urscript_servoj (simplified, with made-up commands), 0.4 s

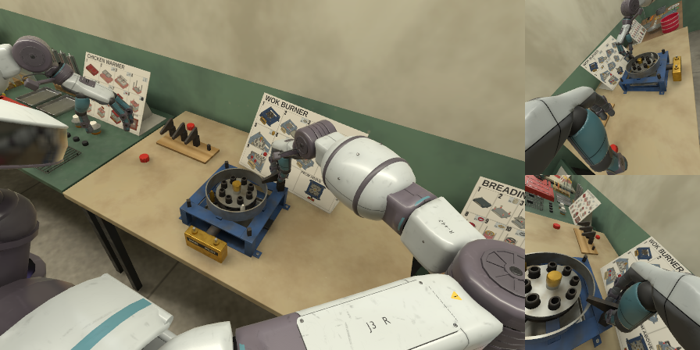R joints 126 51 -99 107 84 -46 14, 751 -117 150, 0 4 -100, 70 71 3, 9, tips 21 43 153, 34 72 155, 9 72 155. L joints 146 92 -105 120 104 -64 -18, 571 416 240, 0 1 -100, -71 71 1, 88, tips 21 -6 153, 33 -113 155, 9 -115 154. Torso joints 390. Base. Camera 102 -351 768, 67 30 -68, 46 -88 6
right: servoj([2.1941, 0.8978, -1.7355, 1.8715, 1.4700, -0.7979, 0.2376])
right: rq_move(236)
right: set_thumb([0.021, 0.043, 0.153])
right: set_index([0.034, 0.072, 0.155])
right: set_middle([0.009, 0.072, 0.155])
left: servoj([2.5435, 1.5972, -1.8349, 2.0972, 1.8232, -1.1098, -0.3058])
left: rq_move(66)
left: set_thumb([0.021, -0.006, 0.153])
left: set_index([0.033, -0.113, 0.155])
left: set_middle([0.009, -0.115, 0.154])
set_torso([0.390])
set_base([0.000, 0.000, 0.0000])

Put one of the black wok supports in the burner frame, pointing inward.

right: servoj([2.2109, 0.8989, -1.7296, 1.8711, 1.4905, -0.8124, 0.2314])
right: rq_move(184)
right: set_thumb([0.021, 0.030, 0.153])
right: set_index([0.034, 0.085, 0.154])
right: set_middle([0.009, 0.085, 0.154])
left: servoj([2.5033, 1.3368, -1.8813, 1.8364, 2.0240, -1.0682, -0.6181])
left: rq_move(131)
left: set_thumb([0.021, -0.021, 0.153])
left: set_index([0.033, -0.097, 0.155])
left: set_middle([0.009, -0.097, 0.154])
set_base([0.000, 0.000, -0.0003])
